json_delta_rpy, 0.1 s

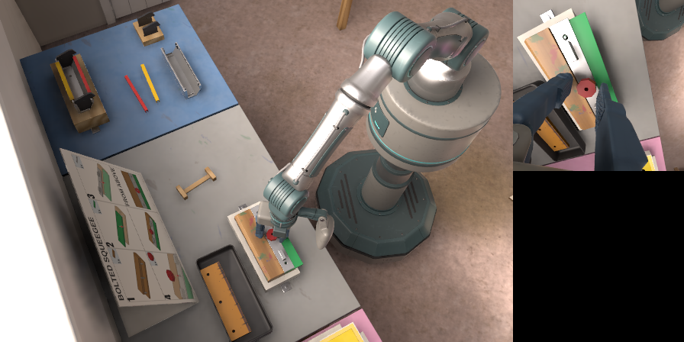R 537 393 920, 0 1 -100, -95 32 0, 42. Base. Camera 665 822 2111, -7 -46 -88, -99 12 1

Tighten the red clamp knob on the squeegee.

{"arm": {"position": {"x": 0.7, "y": -4.1, "z": -0.1}, "rotation": {"roll": 0.0, "pitch": 0.0, "yaw": 12.0}}}
